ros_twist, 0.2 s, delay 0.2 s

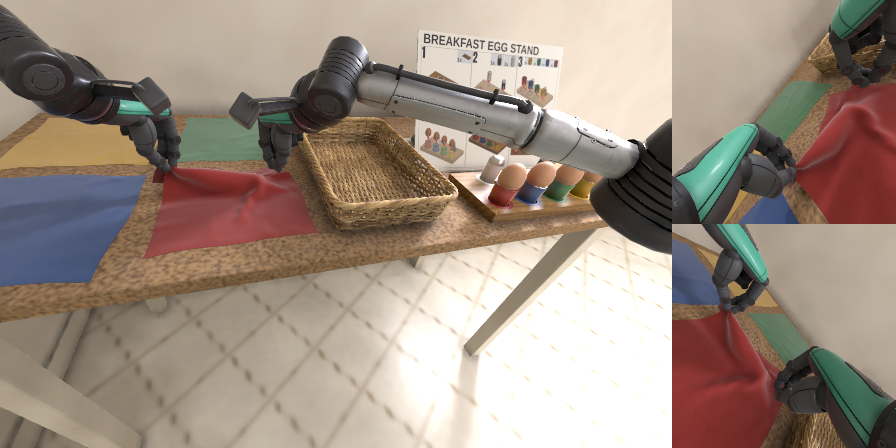R 689 -82 864, 22 -1 -98, 91 37 20, 0, tips 17 44 124, 24 54 125, 6 50 125, -10 41 61, -22 40 55. L 723 101 859, 18 0 -98, -91 38 -17, 0, tips 19 -38 123, 24 -50 124, 6 -43 123, -10 -43 56, -22 -42 51. Base. Head -18 20. Camera 251 -29 1106, 71 -29 -65, -29 -95 11

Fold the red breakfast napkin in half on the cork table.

right_twist: {linear: {x: 0.000, y: 0.000, z: 0.000}, angular: {x: 0.00, y: 0.00, z: 0.00}}
right_gripper: {position: 0.000}
right_thumb: {thumb_x: 0.000, thumb_y: 0.000, thumb_z: 0.000}
right_index: {index_x: 0.000, index_y: 0.000, index_z: 0.000}
right_middle: {middle_x: 0.000, middle_y: 0.000, middle_z: 0.000}
right_ring: {ring_x: 0.000, ring_y: 0.000, ring_z: 0.000}
right_little: {little_x: 0.000, little_y: 0.000, little_z: 0.000}
left_twist: {linear: {x: 0.090, y: 0.019, z: -0.027}, angular: {x: 0.00, y: 0.23, z: 0.01}}
left_gripper: {position: 0.000}
left_thumb: {thumb_x: 0.000, thumb_y: 0.000, thumb_z: 0.000}
left_index: {index_x: 0.000, index_y: 0.000, index_z: 0.000}
left_middle: {middle_x: 0.000, middle_y: 0.000, middle_z: 0.000}
left_ring: {ring_x: 0.000, ring_y: 0.000, ring_z: 0.000}
left_little: {little_x: 0.000, little_y: 0.000, little_z: 0.000}
cmd_vel: {linear: {x: 0.000, y: 0.000}, angular: {z: 0.00}}
head: {pan: 0.00, tilt: 0.00}
